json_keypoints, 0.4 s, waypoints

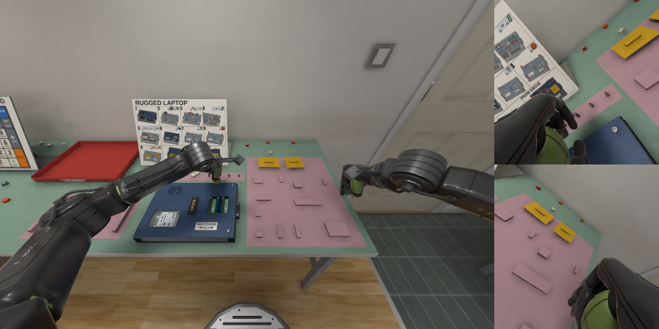R 431 -304 908, -1 1 -100, 100 -1 -1, 0, tips 21 44 80, 17 46 124, 6 43 75, -10 41 66, -23 39 59. L 544 110 848, -1 1 -100, -100 0 1, 8, tips 18 -30 106, 18 -63 108, 6 -44 74, -10 -40 66, -22 -39 59. Base. Head 0 42. Camera 106 -1 1320, 74 0 -67, 0 -100 0
{"right": {"points": [431.5, -304.3, 1028.4, 420.6, -303.6, 908.5, 440.6, -303.8, 908.4], "thumb": [21.1, 44.1, 80.2], "index": [17.4, 46.3, 124.0], "middle": [6.0, 43.4, 74.6], "ring": [-10.3, 40.7, 66.2], "little": [-22.5, 38.6, 59.4]}, "left": {"points": [545.4, 108.8, 968.4, 530.0, 109.7, 848.6, 558.2, 109.8, 848.3], "thumb": [17.9, -30.3, 106.3], "index": [18.2, -63.4, 108.2], "middle": [6.0, -43.6, 73.8], "ring": [-9.7, -39.9, 65.9], "little": [-21.6, -39.3, 59.3]}, "base": [0.0, 0.0, 0.000], "head": [0.000, 0.734]}

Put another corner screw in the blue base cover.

{"right": {"points": [431.1, -305.2, 1028.1, 420.2, -304.4, 908.2, 440.2, -304.6, 908.0], "thumb": [21.5, 44.3, 81.0], "index": [16.8, 49.2, 125.1], "middle": [6.1, 43.6, 74.6], "ring": [-10.3, 40.0, 66.8], "little": [-22.5, 38.4, 60.1]}, "left": {"points": [616.3, 126.4, 948.4, 601.9, 127.1, 828.4, 630.1, 127.1, 828.4], "thumb": [18.0, -29.3, 107.2], "index": [18.2, -63.3, 108.1], "middle": [5.8, -43.7, 73.9], "ring": [-9.7, -39.9, 65.8], "little": [-21.4, -39.1, 58.9]}, "base": [0.0, 0.1, 0.000]}
